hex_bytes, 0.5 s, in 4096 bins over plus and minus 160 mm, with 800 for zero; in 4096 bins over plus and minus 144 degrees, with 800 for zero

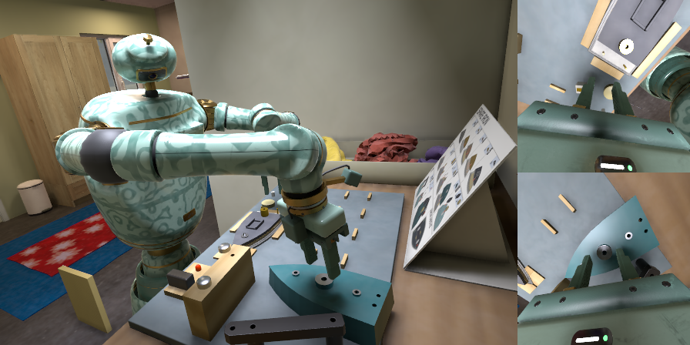R 67 321 438, 14 99 9, 53 0 -85, 44. L 2 335 831, 1 100 0, -98 1 18, 32. Base. Camera 1226, -4 31 95, 99 13 0

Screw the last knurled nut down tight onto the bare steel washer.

80080080080080080099234664C8EB7FD801823B5C800800800
